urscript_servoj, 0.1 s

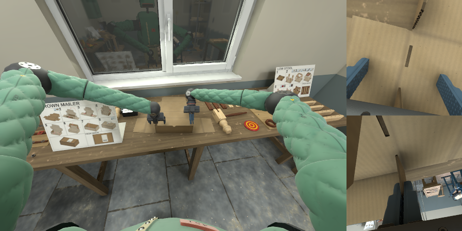R joints 79 30 -101 80 119 -103 50, 721 -135 55, -74 -1 -67, 1 -100 0, 2. L joints 95 35 -124 109 61 -56 88, 758 122 17, 33 0 -94, 1 -100 0, 100. Torso joints 727. Base. Head 0 43. Camera 145 -1 671, 73 0 -69, 0 -100 0
servoj([1.3825, 0.5277, -1.7641, 1.4008, 2.0824, -1.8038, 0.8676]) # right
rq_move(250) # right
servoj([1.6647, 0.6033, -2.1685, 1.8991, 1.0585, -0.9761, 1.5336]) # left
rq_move(24) # left
set_torso([0.727])
set_base([0.000, 0.000, 0.0000])
set_head([0.0004, 0.7494])

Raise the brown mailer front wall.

servoj([1.3817, 0.5312, -1.7636, 1.4067, 2.0745, -1.7875, 0.8738]) # right
rq_move(255) # right
servoj([1.6428, 0.6113, -2.1735, 1.9293, 0.9178, -0.9831, 1.6182]) # left
rq_move(25) # left
set_torso([0.726])
set_base([0.000, 0.000, 0.0006])
